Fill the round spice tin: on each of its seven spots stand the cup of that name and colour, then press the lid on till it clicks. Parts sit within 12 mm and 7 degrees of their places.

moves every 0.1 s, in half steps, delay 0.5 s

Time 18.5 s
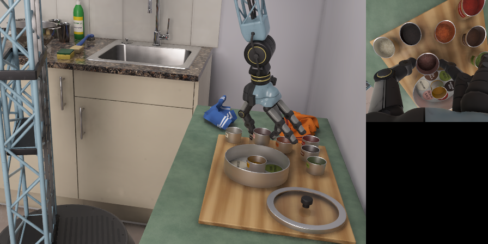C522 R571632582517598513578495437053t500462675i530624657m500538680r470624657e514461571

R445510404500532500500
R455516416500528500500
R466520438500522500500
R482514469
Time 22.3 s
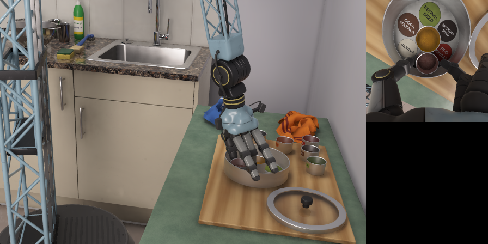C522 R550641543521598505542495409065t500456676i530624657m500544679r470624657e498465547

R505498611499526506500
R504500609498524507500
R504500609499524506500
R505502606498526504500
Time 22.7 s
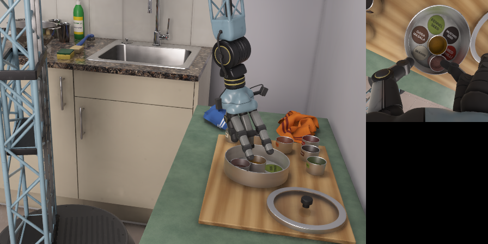C522 R551632556519598501529495404065t500456676i530624657m500544679r470624657e506453560

R503510605498526504500
R504520599499524506500
R504530582501520504500
R504530555500514503500
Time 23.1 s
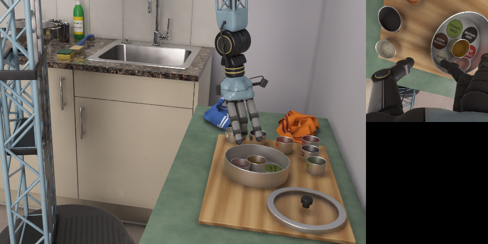C522 R552631578516599497510496401065t500456676i530624657m500544679r470624657e517450583

R500520527
R499508508500502500500
hold
hold
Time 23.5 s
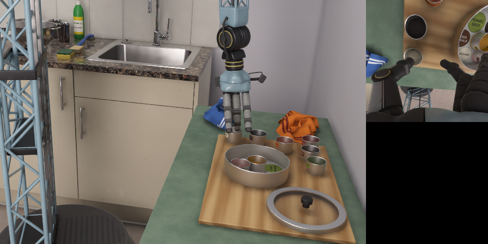C522 R552633600512599495492495400065t500456676i530624657m500544679r470624657e524451608

hold
hold
R501518502t500496500m500502500
R501534502
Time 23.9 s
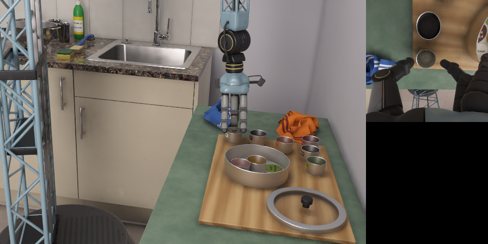C522 R553637607510599494486495401065t500456676i530624657m500544679r470624657e527455617

R498538501
R498530501
R500516500500500500500
R500506500
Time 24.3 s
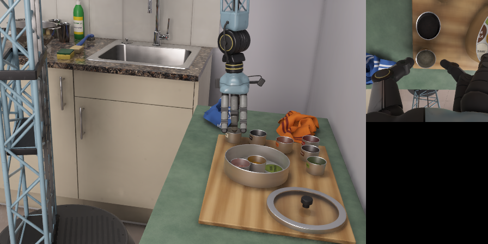C522 R553637607510599494486495401065t500456676i530624657m500544679r470624657e526455617

hold
hold
Rt500509500m500493500
hold
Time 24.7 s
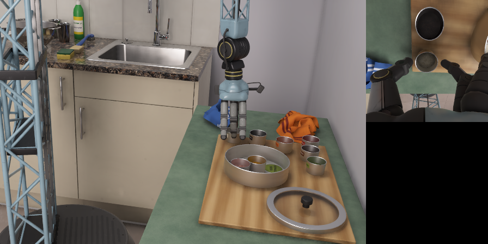C522 R553644607510599494486495401070t500452676i530624657m500546679r470624657e528461616

Rm500493500
Rm500493500
Rm500493500
Rt500504499m500493499
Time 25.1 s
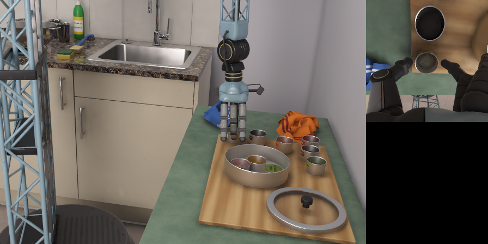C522 R553645607510599494486495401070t500452676i530624657m500546679r470624657e528462616

Rt500505499
Rt500507499m500494499
Rt500508499
Rt500509498
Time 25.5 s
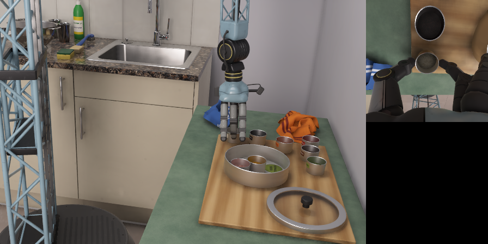C522 R553645607510599494486495401056t500459676i530624657m500538679r470624657e528462616

Rt500509498
hold
R500494500
R499472496500506500500
R500444487500512500500
R500424467500520500500
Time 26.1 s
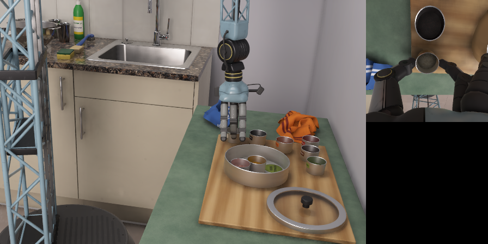C522 R553645607510599494486495401053t500462676i530624657m500539679r470624657e528462616

R499420441500528500500
R499438416500532500500
R499462398501534502500
R500484390501532502500
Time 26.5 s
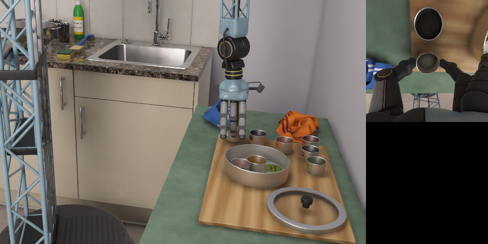C522 R552641607510599494483495402053t500463675i530624657m500540679r470624657e528460616

R501496387500532500500
R498506387498532501500
R497510392498532501500
R500516413500528500500
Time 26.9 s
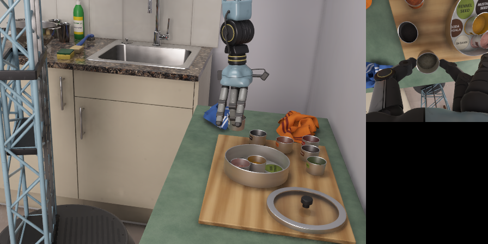C522 R552627594509599492464495407053t500463675i530624657m500540679r470624657e524447614

R499520436499520498500
R498514464497510500500
hold
hold
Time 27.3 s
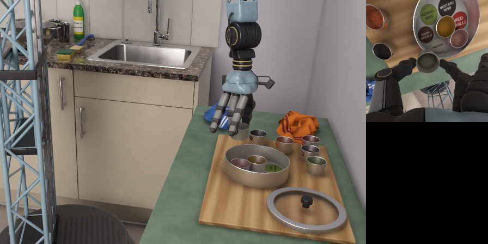C522 R552627570506599491443496418053t500463675i530624657m500540679r470624657e523448606

R500500500500500500500
hold
R500510500
R499528506500498500500
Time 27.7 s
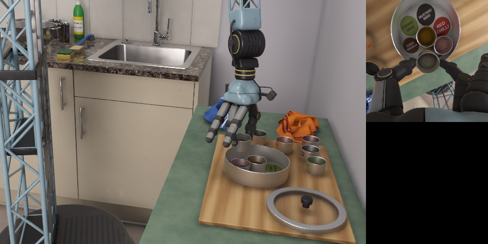C522 R552630559505599490434495425053t500463675i530624657m500540679r470624657e524454601

R498546507
R500552503500498500500
R498544501
R498530501
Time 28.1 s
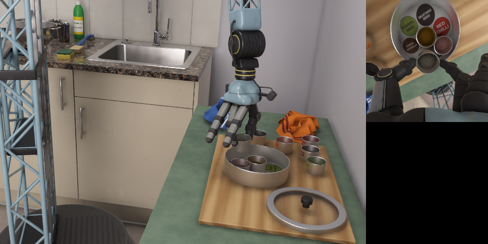C522 R552630559504599490433495426053t500463675i530624657m500540679r470624657e524454601

R500518500
R499516498
R499512498
R499506498
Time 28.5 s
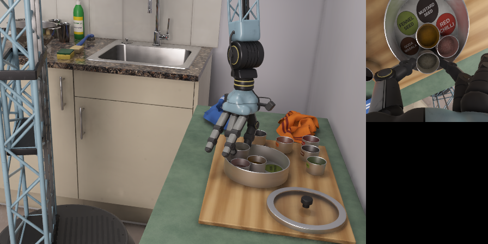C522 R552638560504599490434495425053t500463675i530624657m500540679r470624657e525461600

hold
hold
hold
Rt500493500m500507500
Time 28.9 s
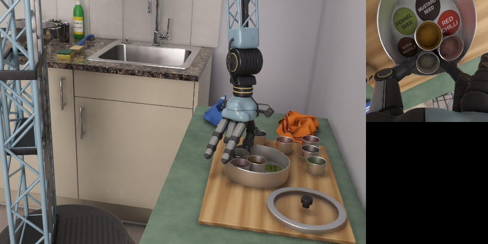C522 R552644559504599490434495425053t500463675i530624657m500540679r470624657e525466598

Rt500490500
Rt500489500m500508500
Rt500495500m500503500
Rt500501500m500499500
Rt500504500m500497500
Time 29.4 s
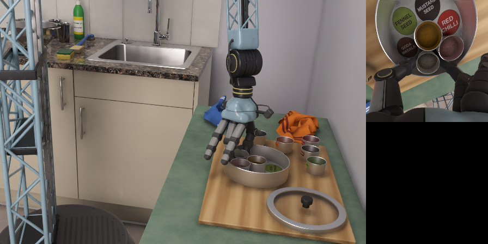C522 R552644559504599490434495425054t500463675i530624657m500540679r470624657e525466598

Rt500503500m500498499
Rt500501500
hold
Rt500499501
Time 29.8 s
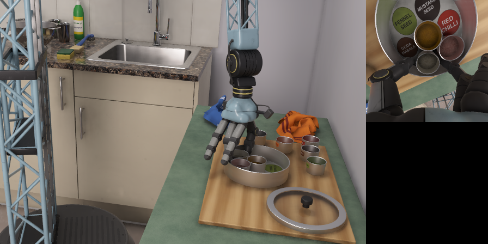C522 R552644559504599490434495425068t500455675i530624657m500546679r470624657e525467597

hold
Rt500499500
R500498500
R501488502
R504474502500496500500
R512460503500488500500
R519454506500478500500
R540454510499470498500
R558462517499466498500
R573476521500464500500
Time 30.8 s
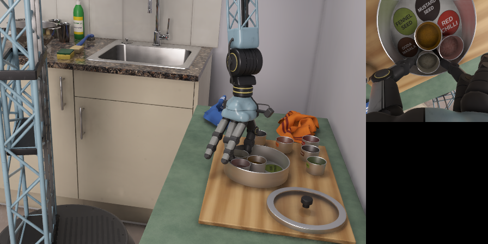C522 R552642559505599490435495425066t500455676i530624657m500545678r470624657e525466598

R576488521500464500500
R577496520502464499500e506518511
R577498520500464497500e505522504
R577500520500464497500e505524504
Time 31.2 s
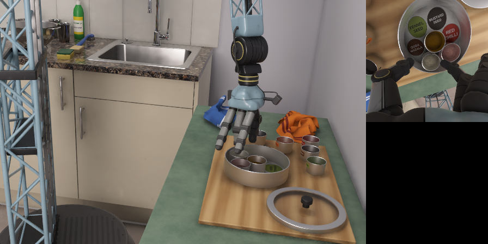C522 R558633561507599490448495415066t500455676i530624657m500545678r470624657e524458599

R578500521499464498500e506526508
R578500521499464498500
R578500521500464497500
R577502520500464497500
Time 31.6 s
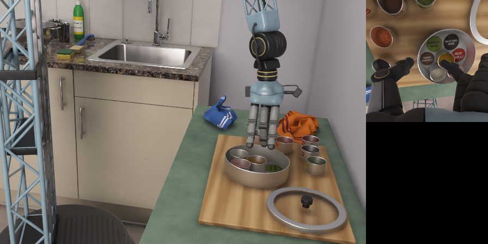C522 R574631565510599493472496404066t500455676i530624657m500545678r470624657e526459605

R577506520500464497500
R576514521500464497500
R570524520500464497500
R554530515502470499500
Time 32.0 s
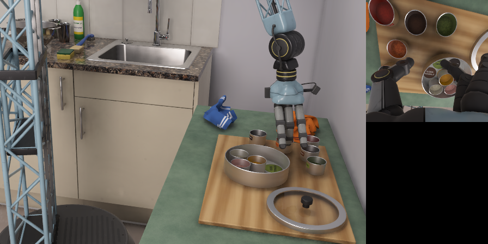C522 R590631570512599495498495400066t500455676i530624657m500545678r470624657e527465606

R537528510502478499500
R518516504500488497500
R507506502
R500500500
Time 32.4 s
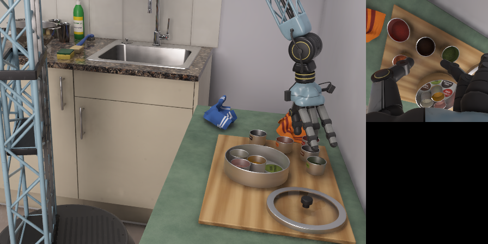C522 R606633574514599498524495403066t500455676i530624657m500545678r470624657e528474606

hold
R499502498t500497500m500501500
R497518500t500496500m500502500
R497532502
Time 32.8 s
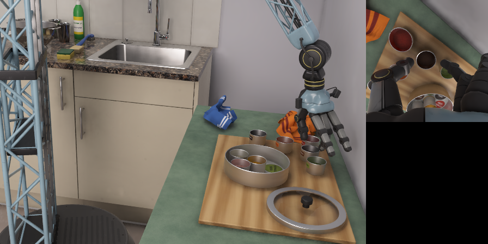C522 R612637576514599501537496407066t500455676i530624657m500545678r470624657e528485604

R498538501
R500528500
R499516498
R500504500
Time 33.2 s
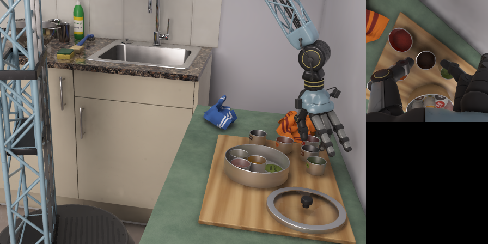C522 R612638576515599501537495407067t500454676i530624657m500545678r470624657e528485604

hold
hold
Rt500510500m500493500
Rm500494500
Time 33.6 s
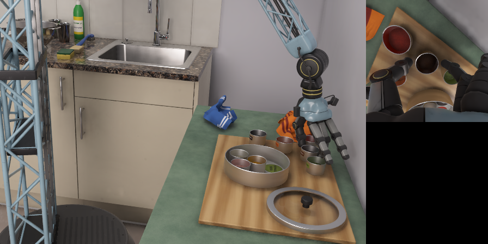C522 R612645576515599501537495407071t500452676i530624657m500546678r470624657e528492604

Rt500508500m500494500
Rm500494500
Rm500494500
Rt500502500m500494500
Rt500503500m500494500
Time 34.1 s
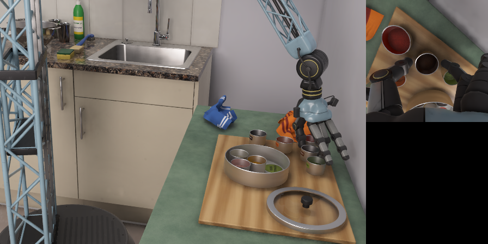C522 R612645576515599501537495407069t500453676i530624657m500545678r470624657e528492604

Rt500504500m500494500
Rt500506500
Rt500507500
Rt500508499
hold
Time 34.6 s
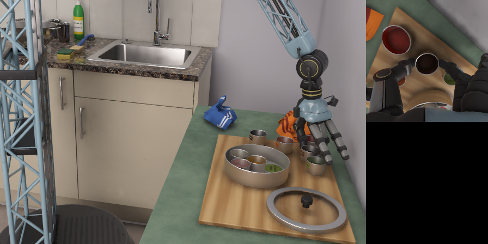C522 R612645576515599501537495407054t500460676i530624657m500538679r470624657e528492604

R500498500
R497478500500494500500
R493456498500488500500
R485436494500478500500
R471434492501468502500
R457440490501464502500
R444454485501462502500
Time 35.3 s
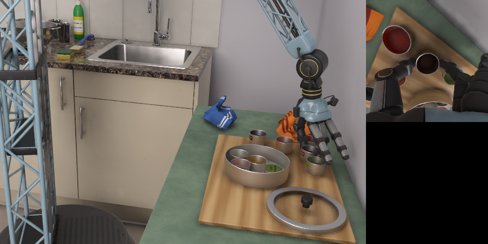C522 R612644576515599501537495407053t500462676i530624657m500539680r470624657e528492604

R432468483501462502500
R428480481501464502500
R426492481501464502500
R426498481501464502500
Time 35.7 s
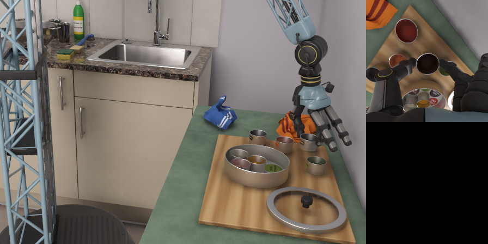C522 R609634575515599503550495414053t500462676i530624657m500539680r470624657e527479600

R426500481501462502500
R424502482501464502500
R426508481501464502500
R430512483501464502500
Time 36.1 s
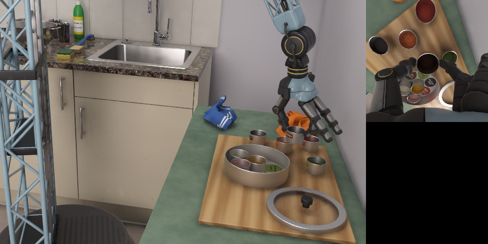C522 R594626571513599507573495432053t500462676i530624657m500539680r470624657e523465589

R441516484501470502500
R457514490503478500500
R476510495
R492504499500496500500
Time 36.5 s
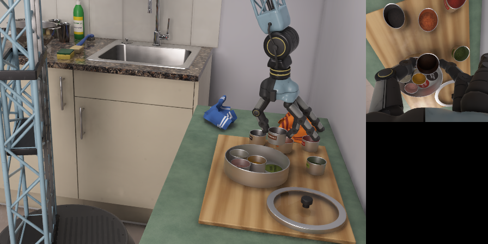C522 R579627568511599510589495454053t500462676i530624657m500539680r470624657e517459577

hold
hold
R498522497501506502500
R496544495501510502500
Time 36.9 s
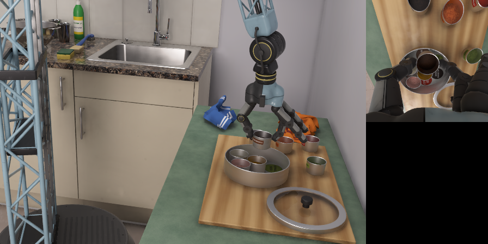C522 R568629565509599512596495472053t500462676i530624657m500539680r470624657e512458568

R495556496500508500500
R500550500499504498500
R500538500
R498526501
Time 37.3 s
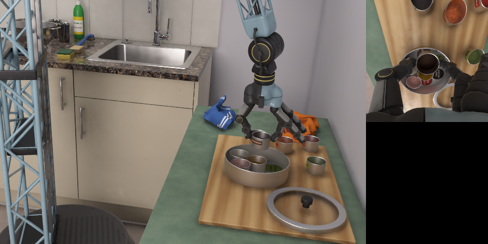C522 R567630565509599512596495473053t500462676i530624657m500539680r470624657e511458567

R497512500
R494506502
hold
R498502501
